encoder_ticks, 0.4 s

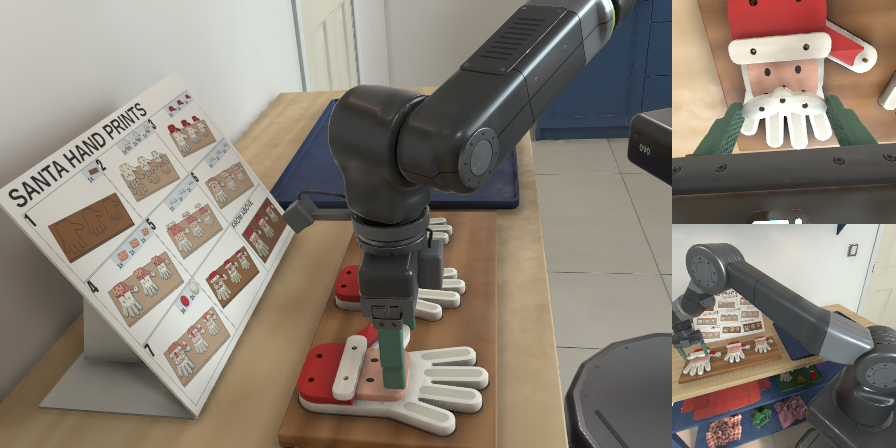R joints -31 70 39 0 70 55, 702 314 75, 0 0 -100, -40 -92 0, 81. Torso joints 455. Base. Camera 837 841 497, -14 -88 -46, -97 21 -10
1692,2847,2497,2047,2848,2671,81,455,0,0,2048

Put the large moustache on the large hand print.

1694,2845,2501,2047,2845,2670,77,455,0,0,2048
